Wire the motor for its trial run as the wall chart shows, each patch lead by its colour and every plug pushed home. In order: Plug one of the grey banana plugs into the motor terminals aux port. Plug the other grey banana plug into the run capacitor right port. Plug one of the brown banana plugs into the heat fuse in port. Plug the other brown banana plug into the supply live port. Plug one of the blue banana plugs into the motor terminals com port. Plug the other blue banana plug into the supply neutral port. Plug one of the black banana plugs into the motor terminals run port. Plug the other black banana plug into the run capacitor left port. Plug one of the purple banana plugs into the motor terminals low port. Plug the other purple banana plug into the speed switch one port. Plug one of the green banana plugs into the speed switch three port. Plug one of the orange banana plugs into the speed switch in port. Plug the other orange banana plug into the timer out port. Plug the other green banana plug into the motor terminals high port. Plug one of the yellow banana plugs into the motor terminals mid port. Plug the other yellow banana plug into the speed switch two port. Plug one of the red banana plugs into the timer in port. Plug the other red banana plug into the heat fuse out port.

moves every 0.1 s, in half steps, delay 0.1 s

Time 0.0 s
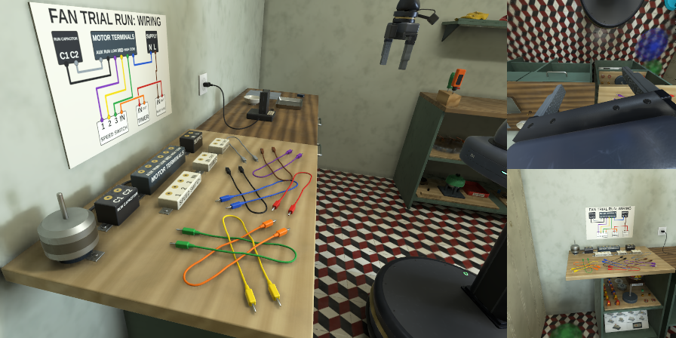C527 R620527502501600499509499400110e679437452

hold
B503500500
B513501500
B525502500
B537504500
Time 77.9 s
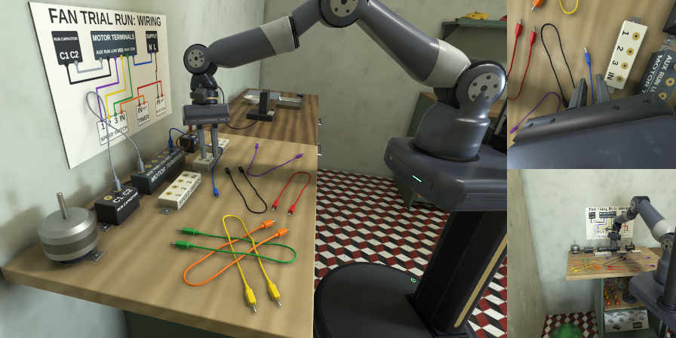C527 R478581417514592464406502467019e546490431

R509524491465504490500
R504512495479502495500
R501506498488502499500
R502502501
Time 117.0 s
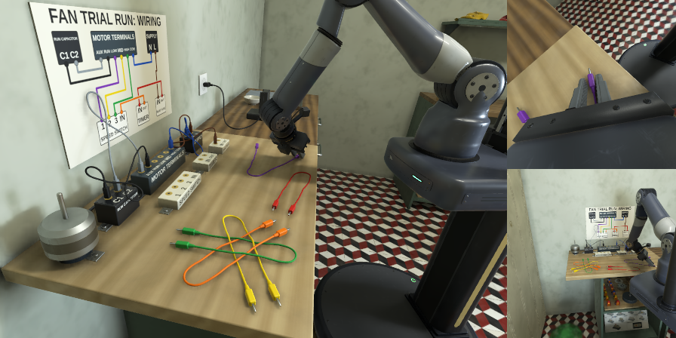C527 R546597471546570554576499436019e553479435

R503498500500500500491
hold
hold
R500500500500500500497
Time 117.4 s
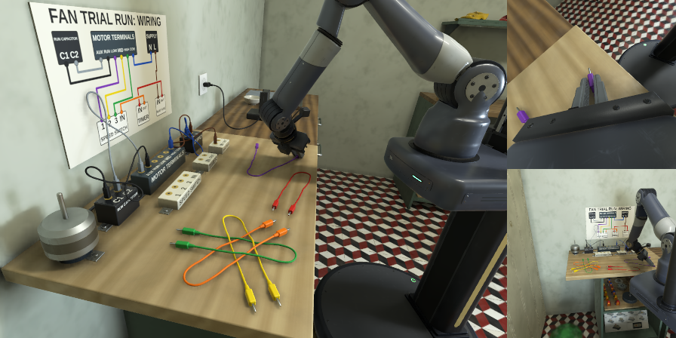C527 R546597471546570554576499436011e553479435

hold
R502504501
R502508501500500500495
hold
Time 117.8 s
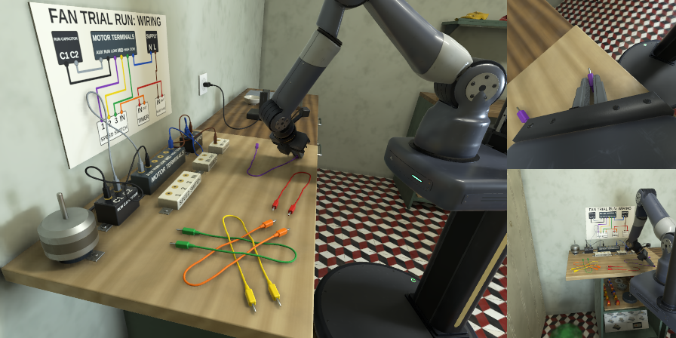C527 R546597471546570554576499436010e552479435

hold
hold
R497482498496502509500
R487456491490506517500
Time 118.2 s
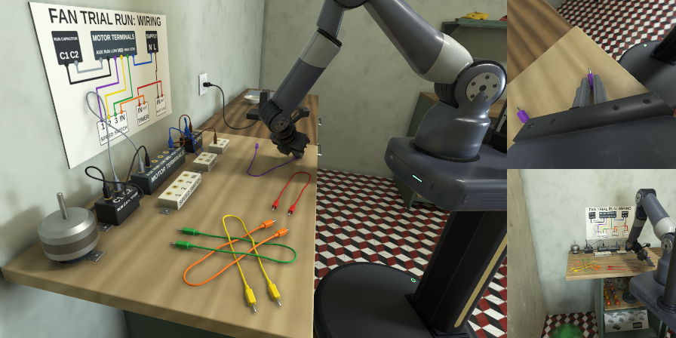C527 R546597471546570554576499435010e552479434

R459442471481512530500
R429446448472516542500
R405458434467516545500
R397470428466512544500
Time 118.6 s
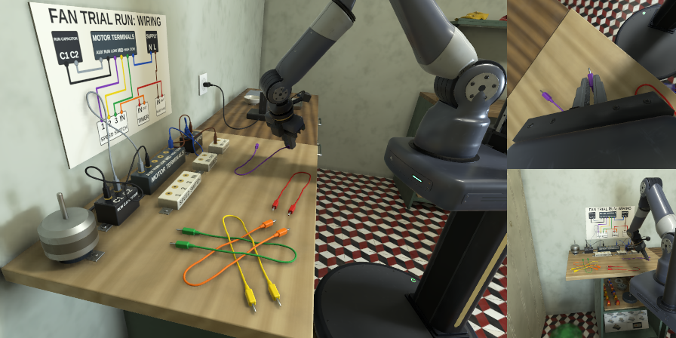C527 R534586463530587538569507428010e562466434

R391476426465510541500
R390476423465510541500
R390476423465510541500
R392476424468510541500
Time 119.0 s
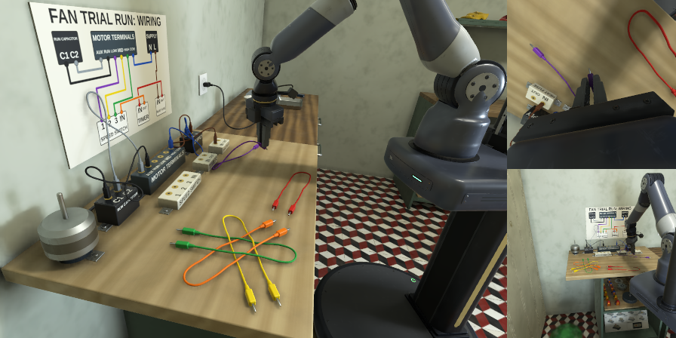C527 R511581447503599513560509421010e566461432

R391476426469510539500
R391476426470510538500
R390476423470510538500
R392478427471510536500
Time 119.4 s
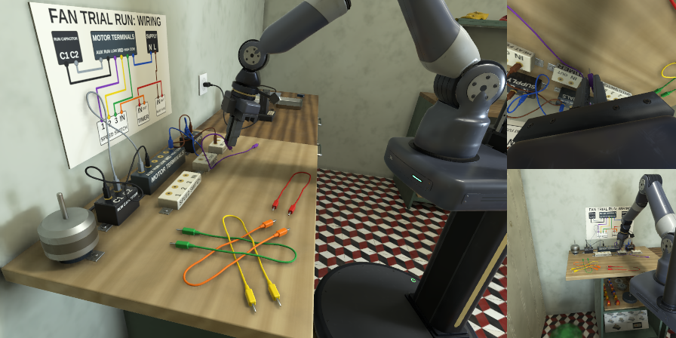C527 R486575431475596492551507414010e565462430

R386484442473512535500
R379490462475516534500
R375500489475520534500
R381510511479522532500
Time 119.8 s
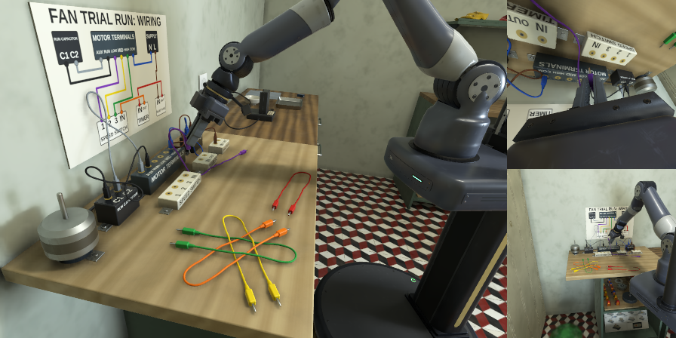C527 R461572420450584479541502409010e558470428

R406516518485518524500
R435520515494510515500
R466518510497504508500
R486514505
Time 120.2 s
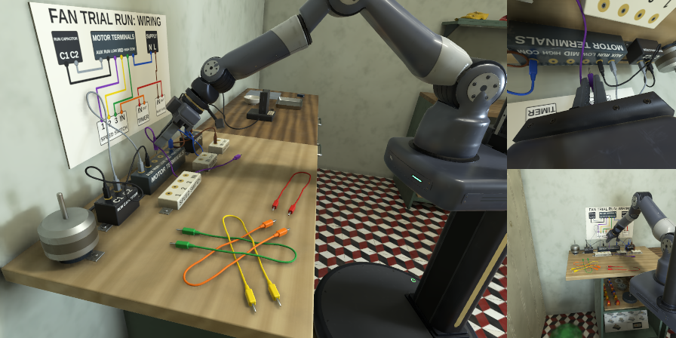C527 R442576423436573479531499405010e550483430

R499506502
R502502501
hold
hold
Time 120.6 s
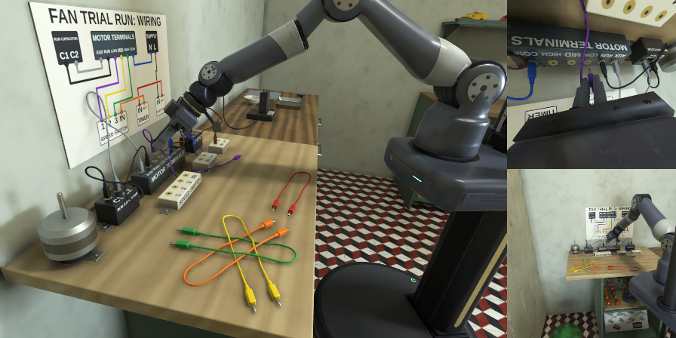C527 R441577424435573478530499405010e548486431

hold
R503508500
R502516501502500501500
R502516501
R503512500
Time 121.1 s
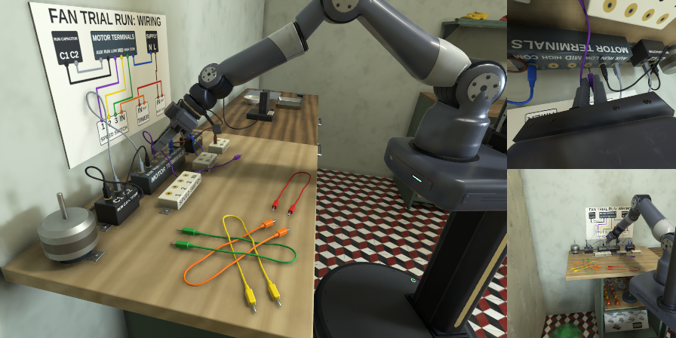C527 R441579424435573479530499405010e548487431

R503512500
R502516501
hold
hold
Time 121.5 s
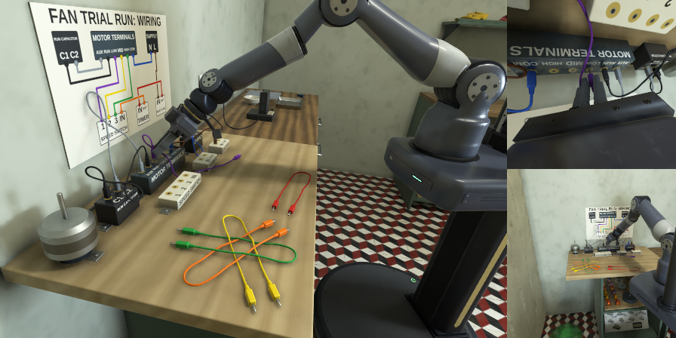C527 R441581424434572479531499405010e547488431

hold
R503512500
R503518500
R503524500
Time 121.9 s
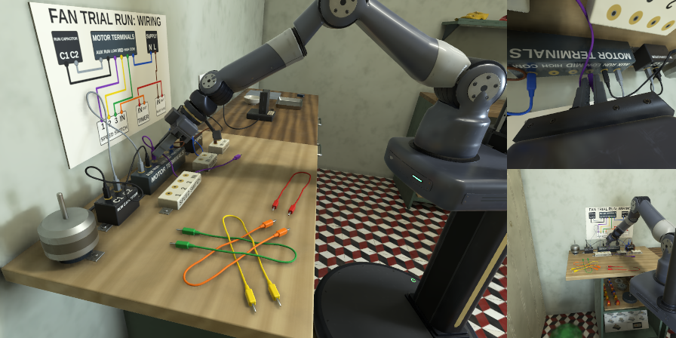C527 R441582424434572479530499405010e547489431

R502530501
R502534501501500496500
R503540500
R504536501
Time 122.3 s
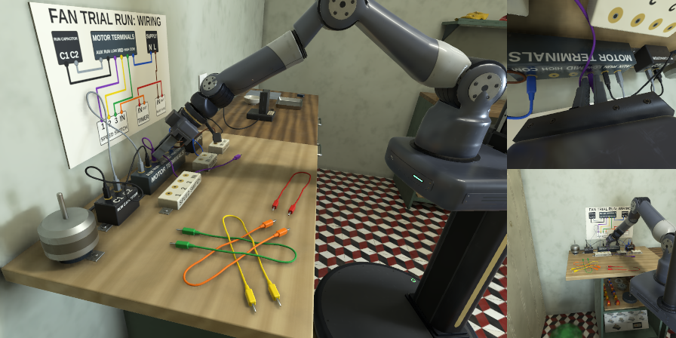C527 R441584424433571478531499405010e546490431

hold
R504524501
R504514501
R504504501
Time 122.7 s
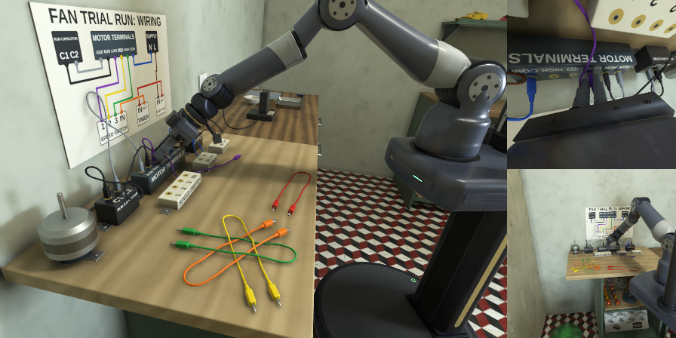C527 R441584424433571478530500405010e546490431

R503498500
R503496500
hold
hold
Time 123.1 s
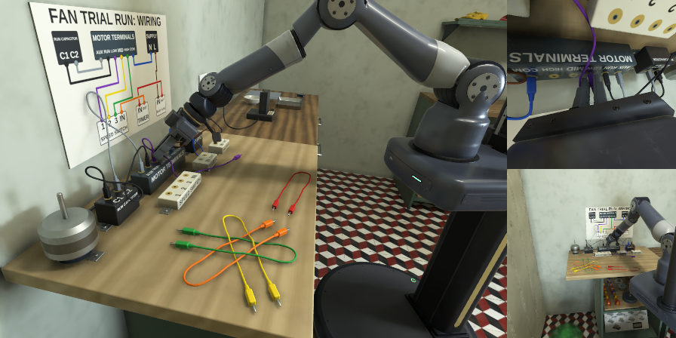C527 R441584424435573479530499405010e546490431

R502494501
R502492501
hold
hold
R503498500
